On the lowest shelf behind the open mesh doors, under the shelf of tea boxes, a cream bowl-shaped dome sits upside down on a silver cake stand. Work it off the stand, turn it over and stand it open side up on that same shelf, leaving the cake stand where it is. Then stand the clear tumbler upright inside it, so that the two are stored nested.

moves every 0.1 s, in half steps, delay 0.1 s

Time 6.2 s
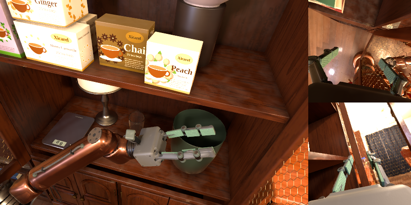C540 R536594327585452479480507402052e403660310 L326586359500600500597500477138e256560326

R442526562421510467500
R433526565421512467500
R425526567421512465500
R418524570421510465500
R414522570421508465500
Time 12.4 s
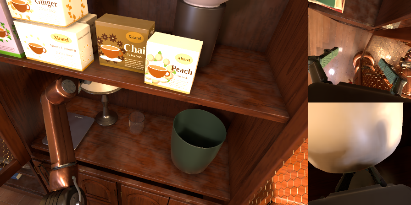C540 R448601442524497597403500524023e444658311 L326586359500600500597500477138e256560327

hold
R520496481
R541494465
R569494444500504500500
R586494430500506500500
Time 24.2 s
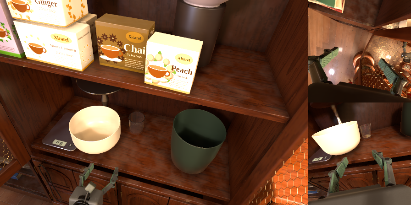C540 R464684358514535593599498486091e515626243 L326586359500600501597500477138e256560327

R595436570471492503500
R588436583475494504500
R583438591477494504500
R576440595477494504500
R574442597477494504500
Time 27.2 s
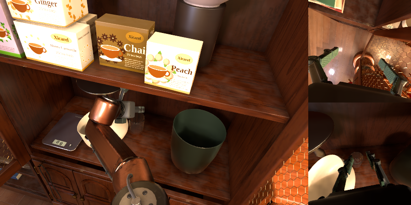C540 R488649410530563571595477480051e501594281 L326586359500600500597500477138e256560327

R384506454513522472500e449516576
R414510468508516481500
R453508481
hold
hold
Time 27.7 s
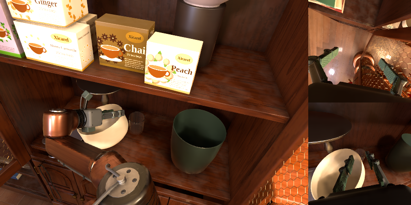C540 R468647401551549570585463464046e494596292 L326586360500600500597500477138e256561327

R498500500500500500500
hold
hold
hold
R506516499
R512532500
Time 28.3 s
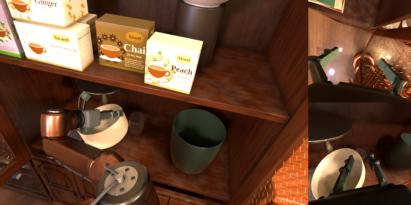C540 R467647400552549570585462463046e494596292 L326586359500600500597500477138e256561327

R520544500
R522548500502500500500
R522546500
R521544498
R514532499
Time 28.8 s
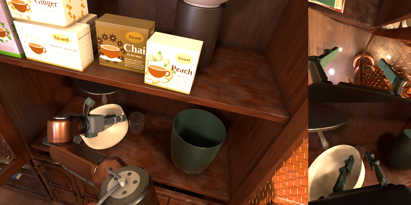C540 R470655400552549570585462463046e495600292 L326586359500600500597500477138e256561327

hold
hold
R500500500500500500460
R500498500500500500460
R500498500500500500460
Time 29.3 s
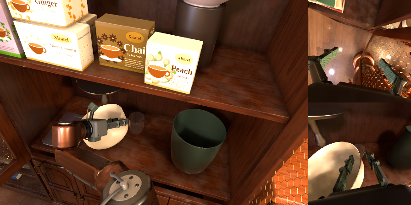C540 R472659400552548570585462463045e495602291 L326586359500600501597500477138e256561327

R500498500500500500460
hold
hold
hold
hold
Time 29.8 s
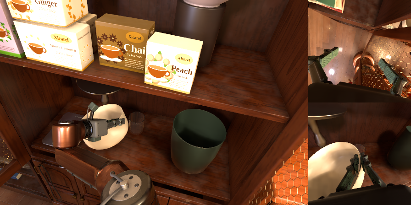C540 R472659401552548570585462463008e495602291 L326586359500600500597500477138e256561327

hold
hold
hold
hold
R496494491503500507500
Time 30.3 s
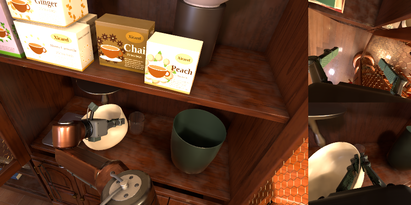C540 R472659401552548570585462463007e495602291 L326586359500600500597500477138e256561327

R493492484505500515500
R488498479510500524500
R488510479511500530500
R485522481512500535500
R487526481512500537500
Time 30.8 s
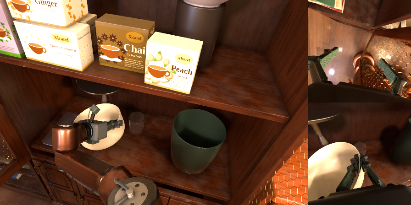C540 R471659398547551572588473462007e498603288 L326586359500600500597500477138e256561327

R485524481514500537500
R485522481512500535500
R488518486508500524500
hold
hold
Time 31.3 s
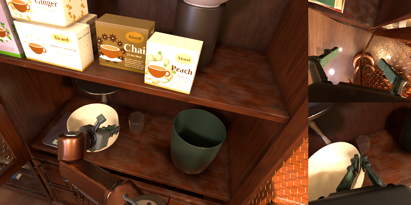C540 R468665394534555576592498460007e503606280 L326586359500600500597500477138e256561327

R498498498502500502500
hold
R500498498502500502500
hold
R500500500500500502500
R500502500499500504500
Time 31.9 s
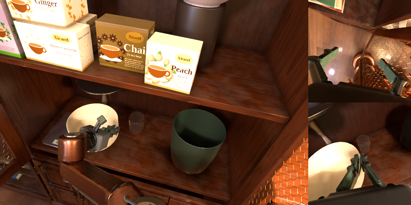C540 R468665394534555577592500460007e504607280 L326586359500600500597500477138e256561327

R500504500
R500506500499500504500
R500506500497500504500
R500506502
R500504502
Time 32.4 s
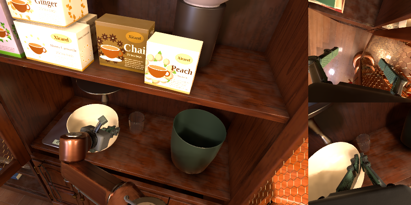C540 R468666394533556576592501460007e504607280 L326586359500600500597500477138e256561327

R500502500500500502500
hold
hold
R498498500500500500532
hold
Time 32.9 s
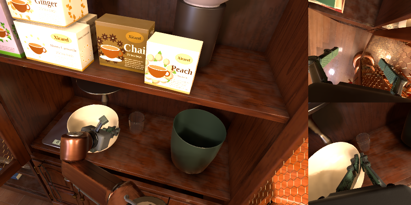C540 R468667394532557576592501460007e503607280 L326586359500600500597500477138e256561327

hold
hold
R500500498
hold
hold
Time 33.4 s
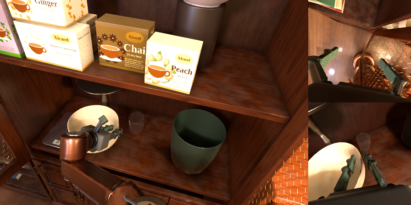C540 R468667395532557576592501460038e503607280 L326586359500600500597500477138e256561327

hold
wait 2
R497470493e501476494
R499444492500498500518
R519428508496490501500
R543436530489480502540
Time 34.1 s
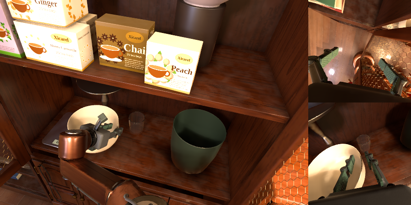C540 R468662394532557576592501461043e504604279 L326586359500600500597500477138e256560327

R571462558483470503500
R588484575481464505539
R588504585481460505500
R583518591481462505523
R566534594485466503500
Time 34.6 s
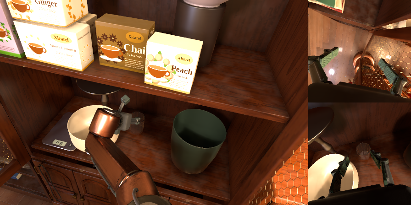C540 R482657406514567573598500481085e505596276 L326586359500600501597500477138e256560326

R550542591487472502500
R531536565492482501500
R514520535496490499500
hold
hold
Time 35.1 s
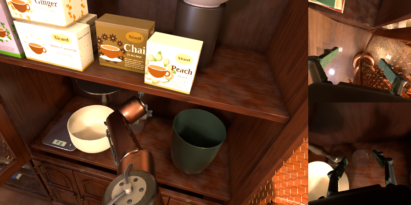C540 R490664420501572569600501497094e498596287 L326586360500600501597500477138e256560327

R500500500
R500502500
hold
R499510506
R497528516
R495544526
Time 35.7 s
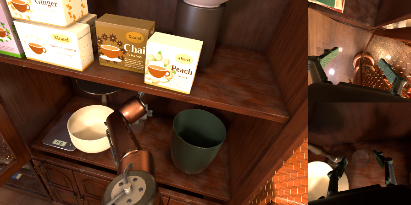C540 R490664421502572569600500497094e497596288 L326586359500600500597500477138e256560327

R497554530
R495552528
R496548520
R498546512e487520518
R499542506e492518511
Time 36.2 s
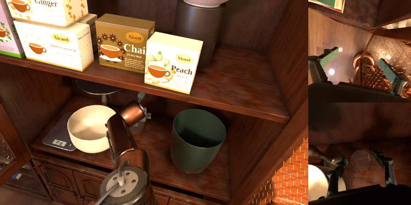C540 R489673425501572569600500498094e493603294 L326586359500600501597500477138e256560327

R500532502
R500520500
hold
hold
R500500500500500500474
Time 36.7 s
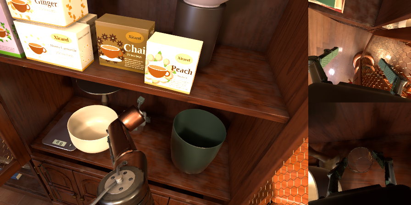C540 R489680427502572569600500497094e492606295 L326586359500600501597500477138e256560327

hold
hold
hold
hold
R498498498
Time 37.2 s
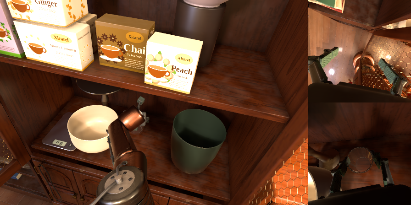C540 R489680427502572569600500497077e492606295 L326586359500600500597500477138e256560327

hold
hold
hold
hold
hold
hold
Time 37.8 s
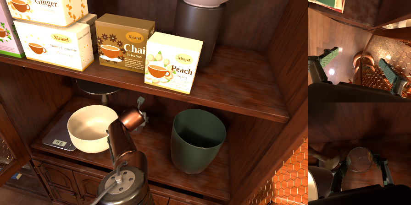C540 R489680427502572569600500497076e492606295 L326586359500600500597500477138e256561327

R500496500
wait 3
R503476482
R507454463
R517436432
R521430410
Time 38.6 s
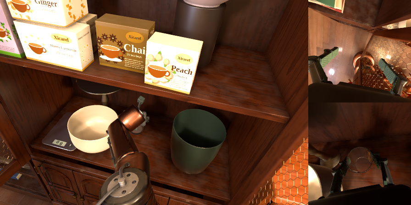C540 R490678425502572569600500497076e494604293 L326586360500600500597500477138e256561327

R512426401500502500500
R496418400
R479406407500504502500
R467400413500504502500
R456396421500506502500
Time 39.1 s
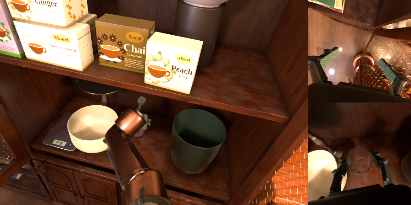C540 R490661404503572569600500495076e505594275 L326586359500600500597500477138e256561327

R447400425498506500500
R428408440500506500500e503456460
R409422455
R388446479500504500500
R376466500
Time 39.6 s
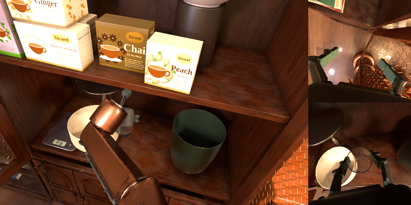C540 R479644392506572569600500491076e508585263 L326586359500600500597500477138e256560327

R368486518
R366498530
R368504535e453500591
R376508534e450498586
R411504522e460498564
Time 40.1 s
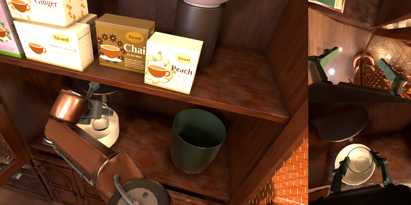C540 R451641396507572569600500490076e501584277 L326586359500600500597500477138e256560327

R451502511
hold
R498498500
hold
hold
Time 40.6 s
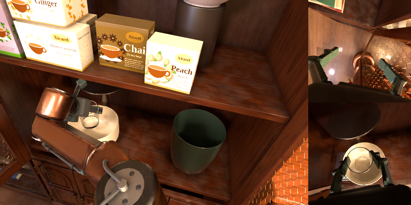C540 R443642398507572569600500490076e496584285 L326586359500600500597500477138e256560327

hold
R501530506
R502564513
R505596519
R504606521
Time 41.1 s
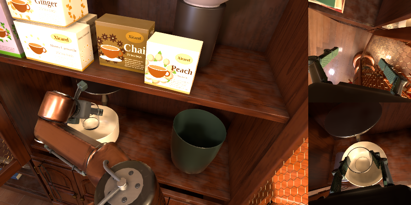C540 R443647400507572569600500490076e496586286 L326586359500600501597500477138e256560327

R504604521
R503600519
R504584513
R501566508
R502544502
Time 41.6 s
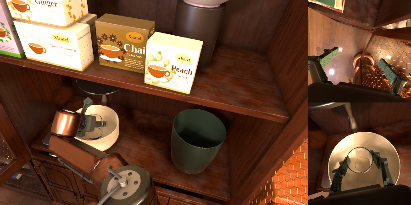C540 R444668404507572569600500490076e495598291 L326586360500600500597500477138e256560327

R498530500
hold
hold
R500500498
R500498498
hold
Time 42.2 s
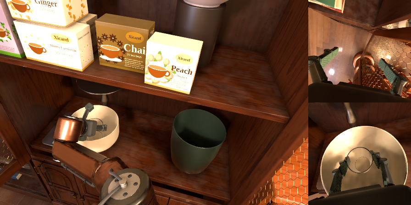C540 R444673404507572569600500490076e494603292 L326586359500600500597500477138e256560327

hold
R500500500500500500523
Re498492502
hold
hold
hold
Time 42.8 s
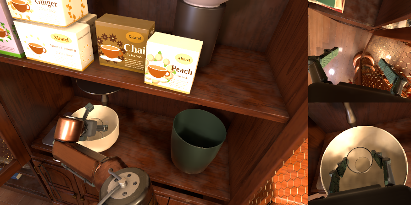C540 R444673404507572569600500490088e494602293 L326586359500600500597500477138e256560327

hold
R500484490
R497460471
R497434453
R493420438
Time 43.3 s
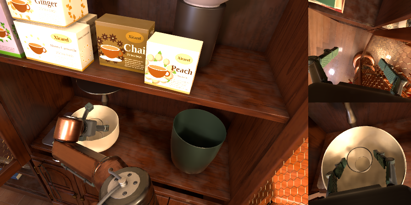C540 R444672403507572569600500490100e495600292 L326586360500600500597500477138e256560327

R493414430
R492412421
R491412415
R490414409
R487420404
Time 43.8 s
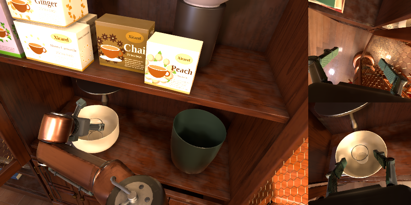C540 R442655389507572569600500490100e500591281 L326586359500600500597500477138e256560327

R484430397
R486450410
R491470439
hold
hold
